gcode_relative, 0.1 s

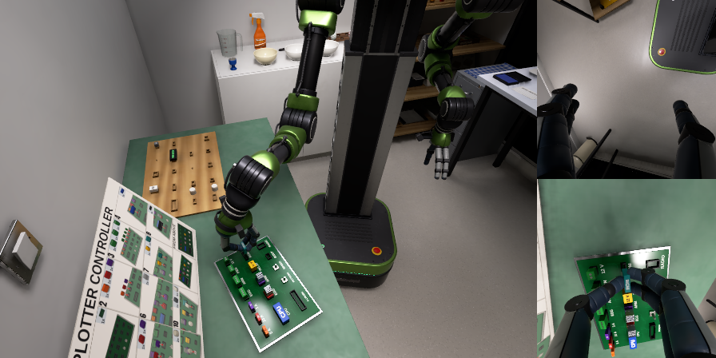R 622 -388 913, -8 8 -99, -61 79 11, 1, tips 0 -9 144, 12 9 146, -12 9 146. L 164 221 832, 37 0 -93, -93 0 -37, 126, tips 0 75 145, 12 -74 147, -12 -74 147. Base. Camera 1067 -227 1594, -71 -13 -69, -14 99 -4

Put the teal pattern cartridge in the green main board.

T1 G91 G1 X0.0 Y0.0 Z0.0 A0.0 B0.0 C0.0 S0.0
